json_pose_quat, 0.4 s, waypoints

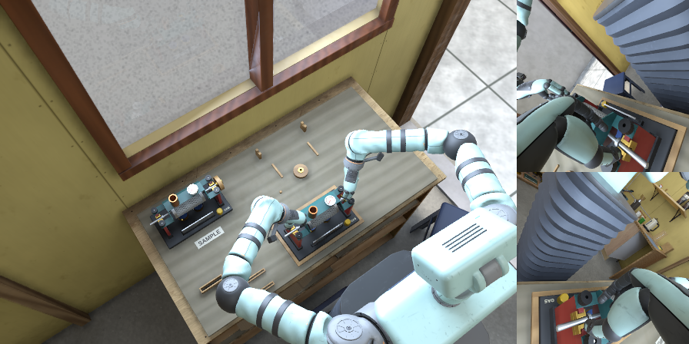R 407 -130 172, 0 0 -100, -62 78 0, 16, tips 13 20 104, 13 60 106, 5 37 62. L 411 87 171, 0 2 -100, 36 93 2, 16, tips 12 -20 105, 13 -60 106, 5 -37 62. Base. Camera 50 435 1609, 37 -22 -90, -56 -83 -3
{"right": {"position": [0.407, -0.130, 0.172], "rotation": [0.002, -0.331, 0.944, 0.001], "gripper": 0.016, "thumb": [0.013, 0.020, 0.104], "index": [0.013, 0.060, 0.106], "middle": [0.005, 0.037, 0.062]}, "left": {"position": [0.411, 0.087, 0.171], "rotation": [0.002, -0.185, -0.983, -0.009], "gripper": 0.016, "thumb": [0.012, -0.020, 0.105], "index": [0.013, -0.060, 0.106], "middle": [0.005, -0.037, 0.062]}, "base": [0.000, 0.000, 0.000]}

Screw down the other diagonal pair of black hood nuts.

{"right": {"position": [0.392, -0.129, 0.171], "rotation": [-0.001, -0.663, 0.748, -0.002], "thumb": [0.012, 0.019, 0.104], "index": [0.013, 0.059, 0.106], "middle": [0.005, 0.036, 0.062]}, "left": {"position": [0.396, 0.089, 0.170], "rotation": [0.003, 0.197, -0.980, -0.005], "gripper": 0.015, "index": [0.013, -0.059, 0.106]}}
